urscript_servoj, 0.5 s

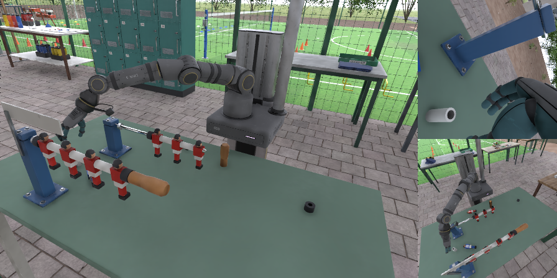R joints 27 69 -31 37 -136 -39 126, 605 -408 113, -4 -35 -94, 99 -12 0, 42, tips 12 12 104, 18 66 106, 3 66 105. Torso joints 540. Base. Camera 1080 378 560, -78 -40 -48, -47 88 3
servoj([0.4759, 1.2083, -0.5385, 0.6466, -2.3744, -0.6740, 2.2022])
rq_move(123)
set_thumb([0.012, 0.012, 0.104])
set_index([0.018, 0.066, 0.106])
set_middle([0.003, 0.066, 0.105])
set_torso([0.540])
set_base([0.000, 0.000, 0.0000])

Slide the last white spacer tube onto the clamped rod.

servoj([0.4551, 1.2955, -0.6423, 0.5453, -2.4076, -0.6881, 2.4321])
set_base([0.000, 0.000, -0.0003])
